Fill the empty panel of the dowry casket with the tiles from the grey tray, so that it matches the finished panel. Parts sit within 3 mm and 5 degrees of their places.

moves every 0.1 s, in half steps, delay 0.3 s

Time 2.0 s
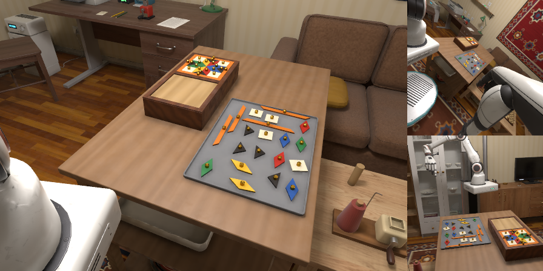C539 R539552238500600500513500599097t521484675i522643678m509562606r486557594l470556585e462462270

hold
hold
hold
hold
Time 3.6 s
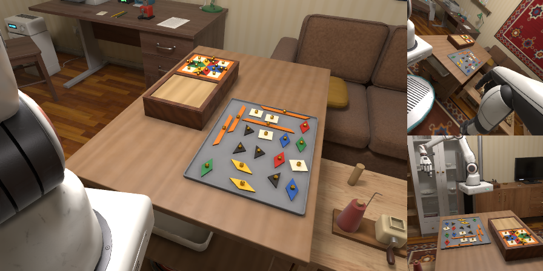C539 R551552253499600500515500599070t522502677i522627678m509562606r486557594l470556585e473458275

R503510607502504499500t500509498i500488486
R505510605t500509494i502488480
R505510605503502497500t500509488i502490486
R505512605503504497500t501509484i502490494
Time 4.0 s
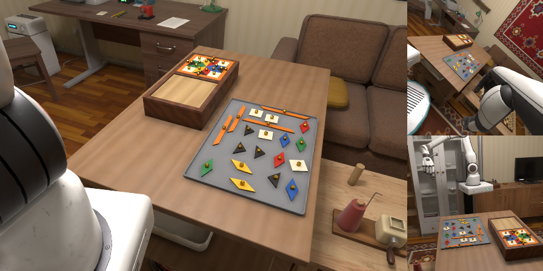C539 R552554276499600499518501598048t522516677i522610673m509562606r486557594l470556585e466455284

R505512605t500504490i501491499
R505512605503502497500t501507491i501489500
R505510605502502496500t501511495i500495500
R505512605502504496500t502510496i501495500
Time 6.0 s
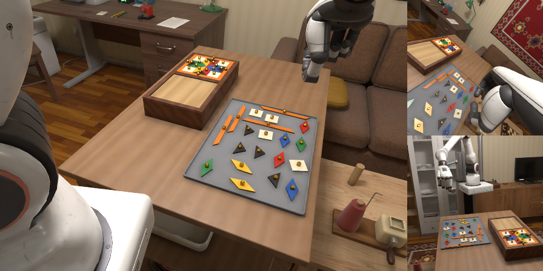C539 R557567389499600498527502596005t525548655i525586656m509562606r486557594l470556585e474458307

R506514604504502499500
R506516604
R505516603503504497500
R505514593
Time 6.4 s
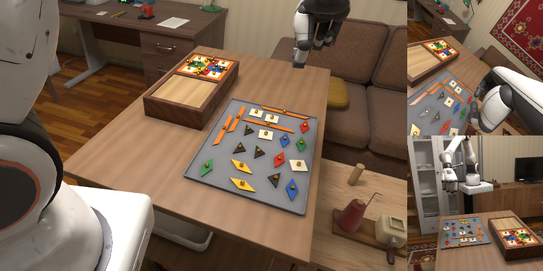C539 R558569412500600499529501596005t525548655i525586656m509562606r486557594l470556585e481463318

R505512574503502497500
R504510554
R502508537
R501506520
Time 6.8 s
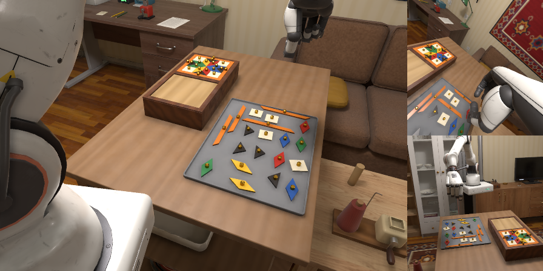C539 R559572433499600499531502595005t525548655i525586656m509562606r486557594l470556585e486471330

R502504509502502499500
Ri501500500
hold
Ri499500500
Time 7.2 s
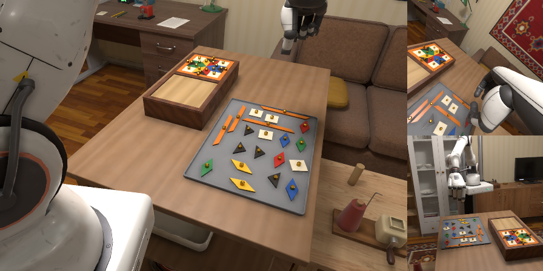C539 R559574440500600499531501595005t525548655i525586656m509562606r486557594l470556585e489475336

Ri499500500
hold
hold
R497502497
R496502495
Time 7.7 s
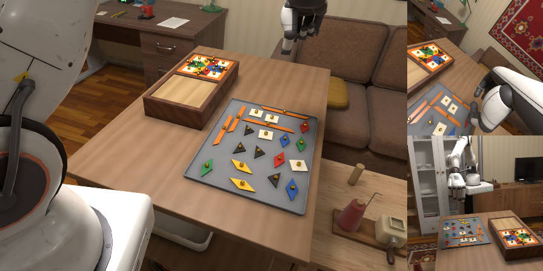C539 R560574441500600500532500595005t525548655i525586656m509562606r486557594l470556585e489476336

hold
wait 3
R499506498
R499514498e499512498
R499524498e499526498
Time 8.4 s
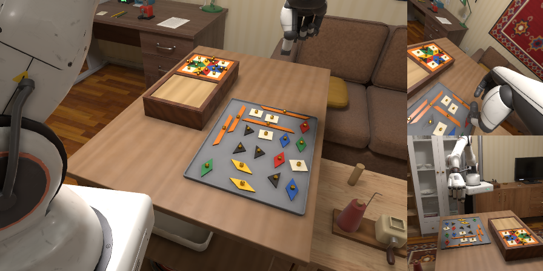C539 R559574440500600500532500595005t525548655i525586656m509562606r486557594l470556585e489475336

R497534497e497534497
R497540497e499538498
R499550498m499500500e500542500
R499552498e501544502
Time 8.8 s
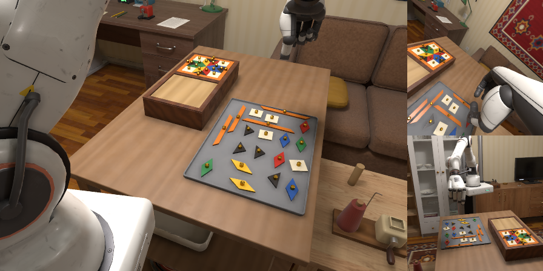C539 R559578440500600499532501595005t525548655i525586656m509562606r486557594l470556585e489479336

R499548498i501500500e500542500
R497542497e499540498
R497542497e499540498
R499540498e499540498
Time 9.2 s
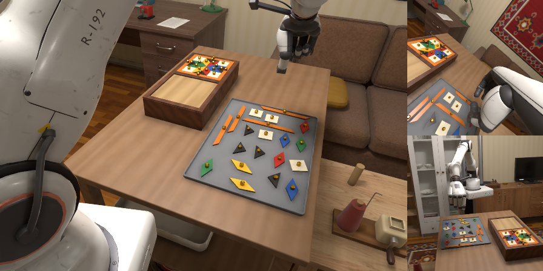C539 R559589440500600499532501595005t525548655i525586656m508562606r486557594l470556585e489488336

R499540498e499540498
R499542498e499540498
R499540498i499500500m501500500e499538498
R499540498e499538498
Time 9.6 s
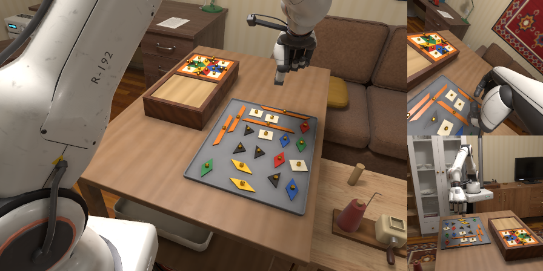C539 R559598440500600499532500595005t525548655i526586656m508562606r486557594l470556585e489497336

R499538498e499538498
R499542498e499538498
R499538498e499538498
R497540497e499538498
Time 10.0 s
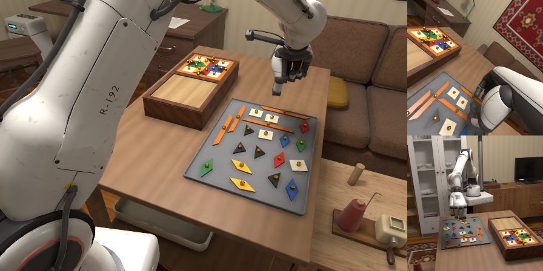C539 R559607440500600499532500595005t525548655i525586656m509562606r486557594l470556585e489506336

R499540498e499538498
R499540498e499538498
R497540500e499538498
R497540500e499538498
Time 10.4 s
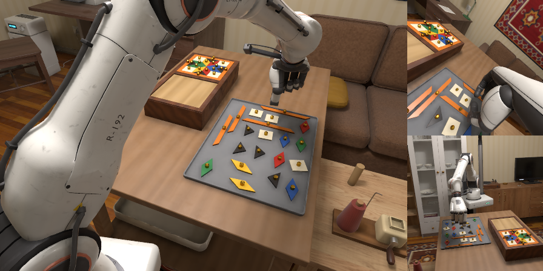C539 R559616440500600499532500595005t525548655i525586656m509562606r486557594l470556585e489515336

R499538498e499538498
R499538498e499538498
R499536498e497538497
R499532498e496538495
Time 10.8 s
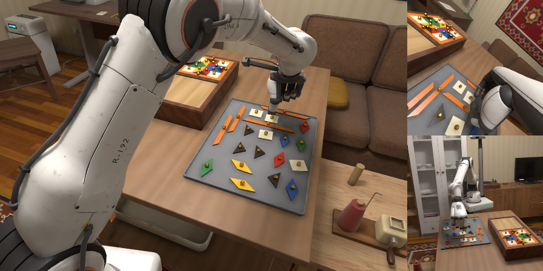C539 R559625440500600499532500595005t525548655i525586656m509562606r486557594l470556585e489523337

R499520498e496528495
R497510497
hold
R499502498
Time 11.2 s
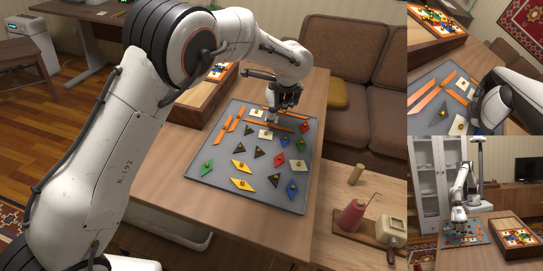C539 R559632440500600500532500595005t525548655i525586656m509562606r486557594l470556585e489532336

hold
hold
R499502498
R496506495
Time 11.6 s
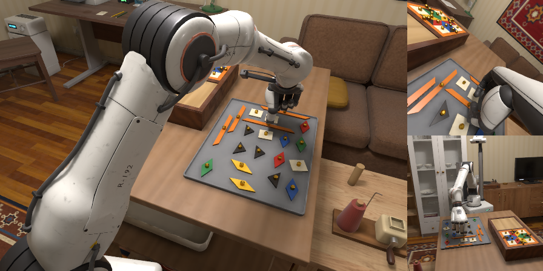C539 R559632440500600500532500595005t525548655i525586656m509562606r486557594l470556585e489534336

R492510494
R492512494
R495512494
R497516497
R497522497t500503500i500497500
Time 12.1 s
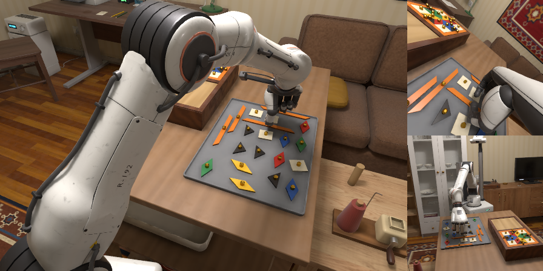C539 R558634440500600499532500595005t525548655i525586656m509562606r486557594l470556585e488533336

R497520497t500505500i500495500
R499510498
Rt500504500i501495500
Rt500503500i501495500
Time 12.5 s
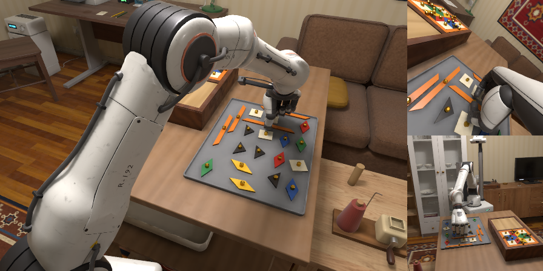C539 R558638439500600499532501595002t525550655i525584657m509562606r486557594l470556585e489534336

Rt500503500i501495500
Rt500500499i500499499m500500499r500500498l500500499
Ri500499498m500500497r500500497l501500497
Rt500501498m500500496r500500496l501500496
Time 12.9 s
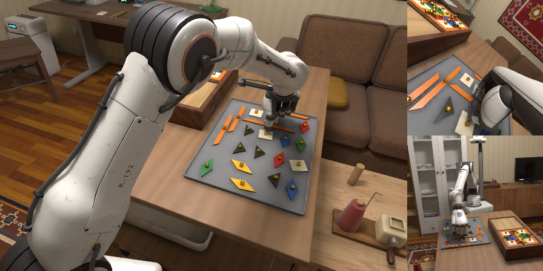C539 R558638439500600500532500595000t525553656i526580658m509562606r486557594l470556585e489534336

Rt500503499i500498499m500500496r500501497
R499488498
R497470500
R493446501
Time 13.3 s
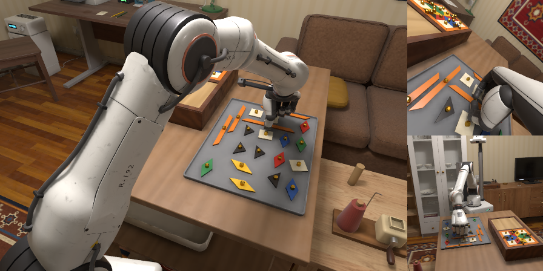C539 R558638439500600499532500595000t525552655i526580656m509562602r486557591l470556582e489534336

R483434499
R463422502
R438422507
R415436511500498500500
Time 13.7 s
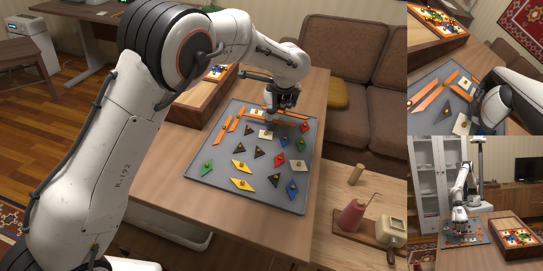C539 R557630439500600500532500595000t524553655i526580657m509562601r486558590l470556581e487532335

R402452511
R394468511m500500499r499500499l500501499
R394478511
R392488512
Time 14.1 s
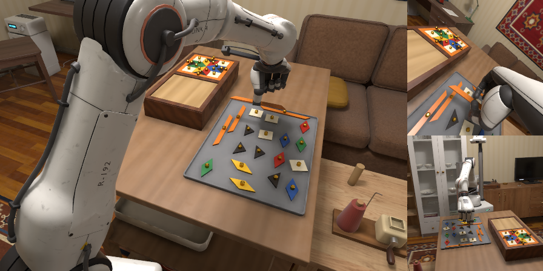C539 R543615441501600500531500595000t524553655i526580657m509562601r486558590l470556581e478525330

R391492513
R390496512
R390500512
R392504512
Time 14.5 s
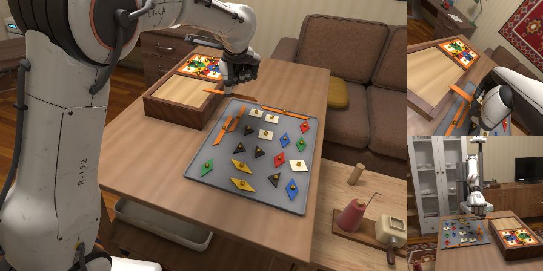C539 R520610443501600500531500595000t524553655i526580657m509562600r486558589l470557580e467519324

R394508513
R407510510
R421510506
R441508505
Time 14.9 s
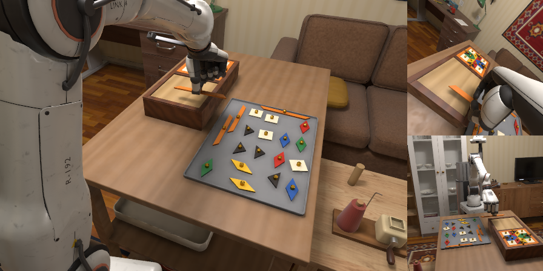C539 R496610446501600500531500595000t524553655i526580657m509562600r486558589l470557580e459516320

R459510503
R477510501
R492508499
R499504498501498502500
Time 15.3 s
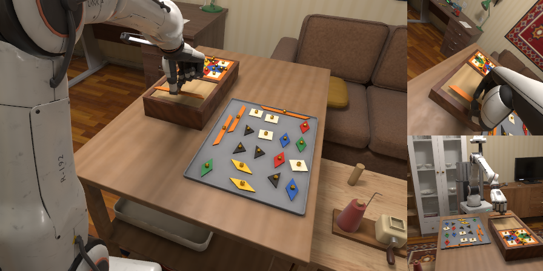C539 R480612447501600500531500595000t524553655i526580657m509562600r486558589l470557580e455516319

hold
hold
hold
hold
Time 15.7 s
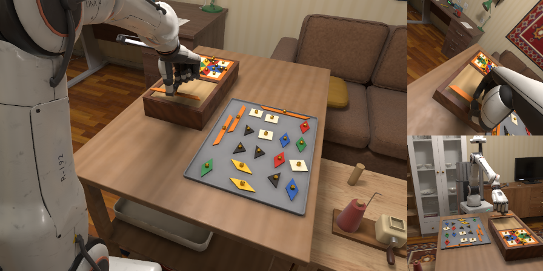C539 R478614448500600500531500595000t524553655i526580657m509562600r486558589l470557580e454516319

hold
R502500499
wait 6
R502508499497502497500
R502514499495504497500
R500518500493506495500
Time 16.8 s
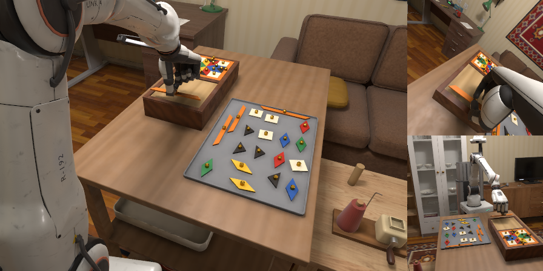C539 R478614448500600500530500595000t524553655i526580657m509562600r486558589l470557580e454516319

R500516500495506494500
R499516498496504495500
R499514498497500497500
R499510498
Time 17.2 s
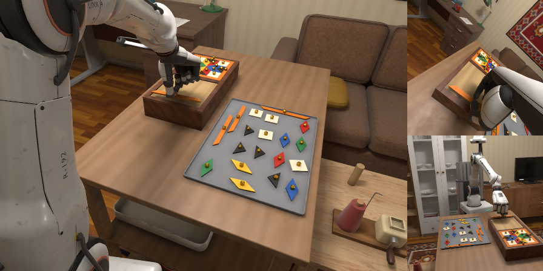C539 R479616448503600496534503594000t524553655i526580657m509562600r486558589l470557580e454516322

R499506498
R497504497
R496504498501500502500
R494504500
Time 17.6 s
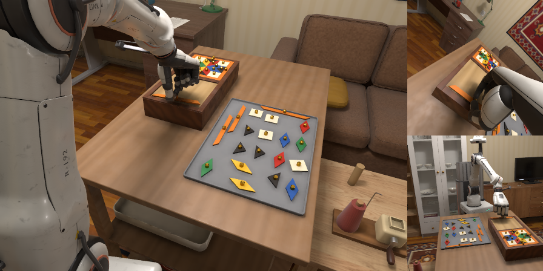C539 R479619448505600494534504594000t524553655i526580657m509562600r486558589l470557580e454517324

R496504501503500503500
R497504500504500505500
R502504499502500506500
R503504497502500506500
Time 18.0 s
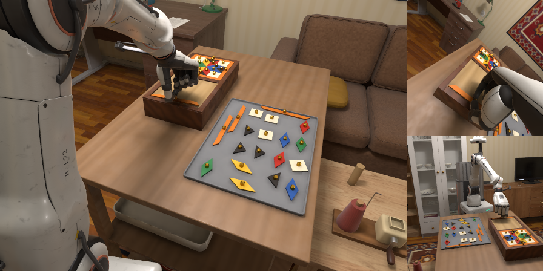C539 R477620448504600495534503594000t524553655i526580657m509562600r486558589l470557580e454517324

R503504497502500506500
R500504494
R500502494501500502500
R499502493
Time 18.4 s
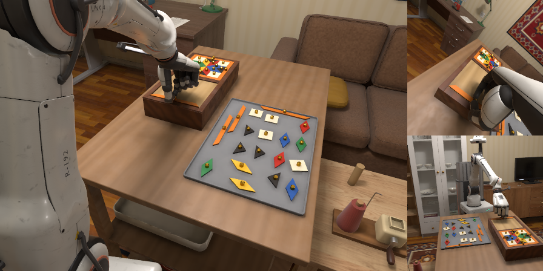C539 R477620448500600497534503594000t524553655i526580657m509562600r486558589l470557580e454517324

Rt500502499i500498500
Rt500501500i500499500
Rt500499500i500501500
Rt500498500
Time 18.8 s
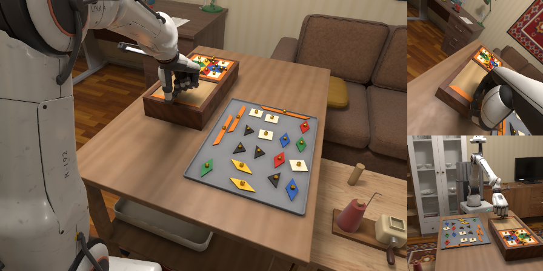C539 R477621447499600498534503594000t524553655i526580657m509562600r486558589l470557580e454517323

Rt500497500i500502500
Rt500497500i499503500
Rt500496500i499505500
Rm500500502r500500502l500500501
Rt500499500m500500503r500500503l500500502
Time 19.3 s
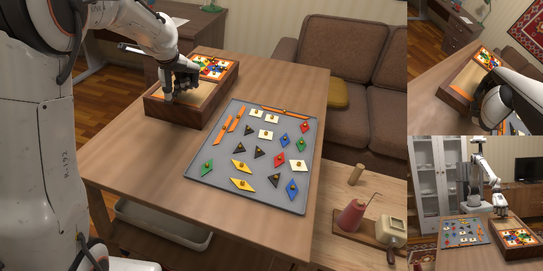C539 R477621447499600497534503594000t524551655i526581657m509562600r486558589l470557580e454517323

Rm500500503r500500503l500500502
Ri500499499m499500503r500500503l501500502
Rm499500503
Rl501499501
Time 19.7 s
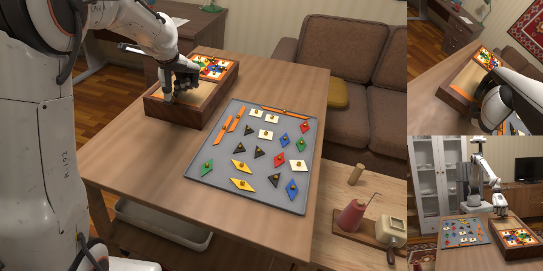C539 R477621447499600497534503594005t524548655i525586657m509562602r486558591l469557581e454517323

Rl500499501
hold
R500498497
R500488497
R505476496
R519466492500494500500
R537462485500486500500
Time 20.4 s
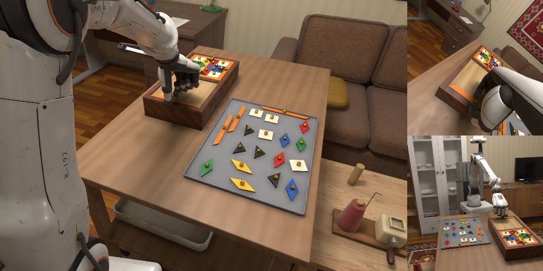C539 R477621447499600497534503594004t524548655i525586657m509561605r486557594l469556584e454517323

R557468478500478500500
R575482471500474500500
R582500467501472502500
R583510465503472500500i501500500
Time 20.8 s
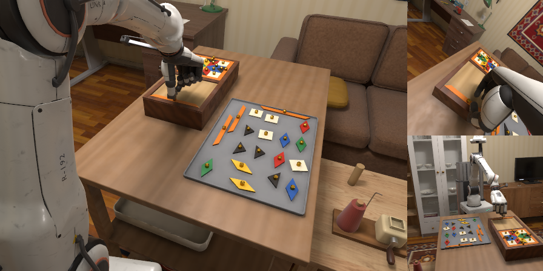C539 R481614446499600497529503596004t524548655i525586657m509561605r486557594l469556584e455516319

R585520465502470499500
R584530466500470500500
R578544469500470500500i499499500
R568558472503468500500
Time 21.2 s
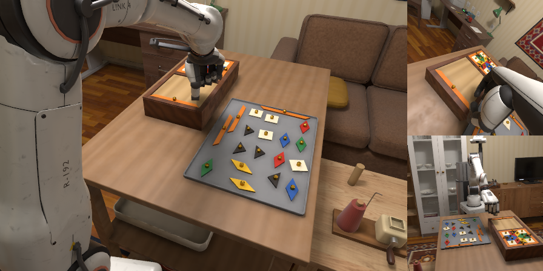C539 R498612439500600498509502600004t524548655i525586657m509562605r486557594l469556584e460516318

R552566478502470499500
R530566486500474500500
R512554493500480500500
R505542496500486500500
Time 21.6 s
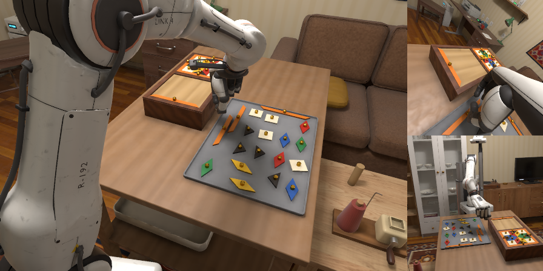C539 R515621433500600500485500599005t524548655i525586657m508562605r486557594l469556584e470520323

R500526497502492499500
R499514498502496499500
Ri501500500
hold
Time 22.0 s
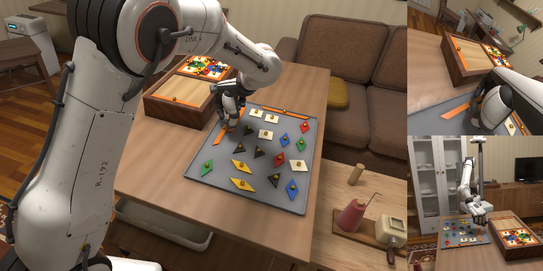C539 R519633432500600500470500595005t524548655i525586657m509562605r486557594l469556584e478525329

hold
hold
Ri499500500
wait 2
R497506500
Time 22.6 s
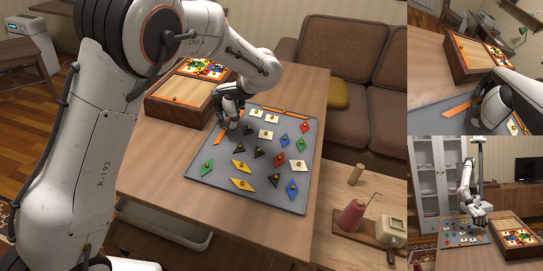C539 R519634432500600500468500595005t524548655i526586657m508562605r486557594l469556584e478525330

R496512498
R496516498
R499514498t500503500i500497500
R499512498t500505500i500495500
Ri500494500
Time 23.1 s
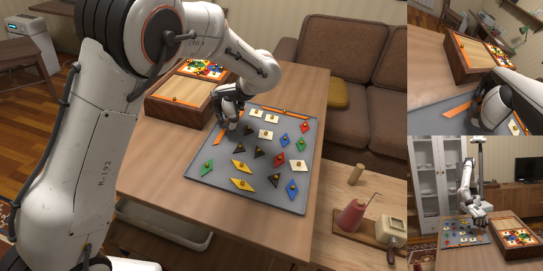C539 R519636432500600500468500595005t524548655i525586657m508562605r486557594l469556584e478525330

Rt500504499i501494499
Rt500503499i501494499
R500502500t500499500i500498500
Rt500500499i500498499m500500499r500500499l501500499
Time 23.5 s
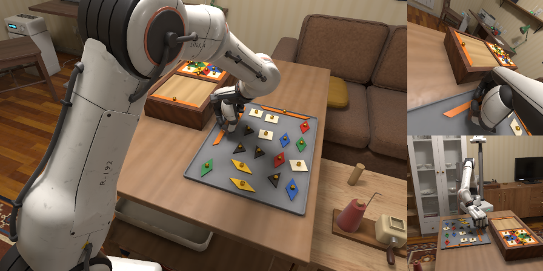C539 R519638432500600500468500595000t524552655i526581657m509562605r486557594l469556584e479526331

R500502497m500500497r500500497l501500498
Rt500502499i500497498m500500496r500500496l501501497
Ri500498499
Rm500500498
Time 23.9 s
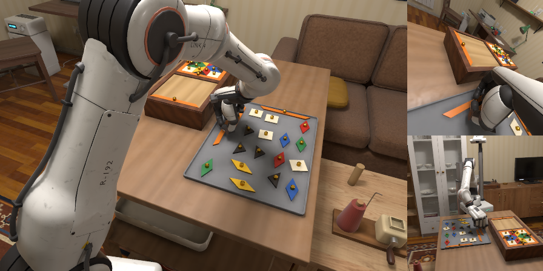C539 R519638432500600500468500595000t524552655i526580657m509562604r486557593l470556584e479526331

R499494498l500500499
R499482498r500501499
R500464500
R501444502
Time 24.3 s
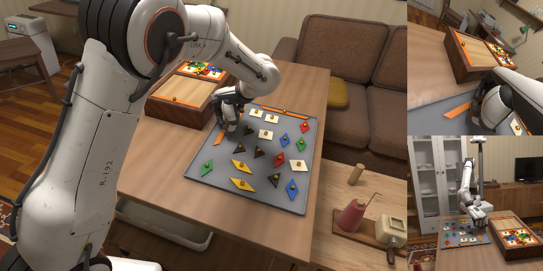C539 R519638432500600500468500595000t524552655i526579657m509562600r486557590l470556581e479526331

R495428507
R483420520
R464426535
R447442549
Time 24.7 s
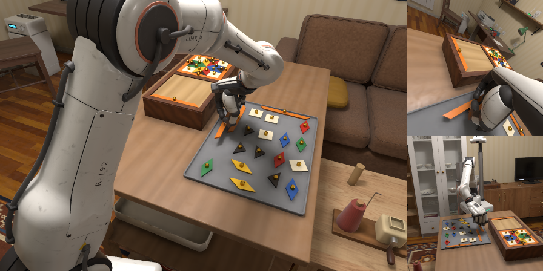C539 R519628432500600500468500595000t524552655i526579657m509562600r486558589l469556580e477524329

R434460558500502500500
R429476562
R425484563
R424494561
